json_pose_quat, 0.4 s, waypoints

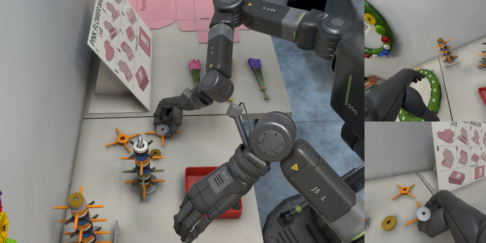R 539 -294 15, 46 21 -86, 42 -91 0, 19, tips 15 23 124, 15 69 125, 7 45 63, -10 43 56, -22 42 51. L 599 146 239, 0 0 -100, -100 0 0, 96, tips 15 12 123, 21 -106 124, 4 -106 125, -13 -107 122, -28 -104 102. Camera 811 560 973, -25 -65 -72, -93 37 -1
{"right": {"position": [0.539, -0.294, 0.015], "rotation": [0.056, -0.943, -0.207, -0.254], "gripper": 0.019, "thumb": [0.015, 0.023, 0.124], "index": [0.015, 0.069, 0.125], "middle": [0.007, 0.045, 0.063], "ring": [-0.010, 0.043, 0.056], "little": [-0.022, 0.042, 0.051]}, "left": {"position": [0.599, 0.146, 0.239], "rotation": [0.001, 0.707, -0.707, -0.001], "gripper": 0.096, "thumb": [0.015, 0.012, 0.123], "index": [0.021, -0.106, 0.124], "middle": [0.004, -0.106, 0.125], "ring": [-0.013, -0.107, 0.122], "little": [-0.028, -0.104, 0.102]}}

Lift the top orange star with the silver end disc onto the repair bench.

{"right": {"position": [0.540, -0.293, 0.016], "rotation": [0.056, -0.943, -0.207, -0.253], "thumb": [0.015, 0.022, 0.124], "index": [0.015, 0.070, 0.126], "ring": [-0.011, 0.043, 0.056]}, "left": {"position": [0.600, 0.146, 0.239], "rotation": [0.001, 0.707, -0.707, -0.002]}}
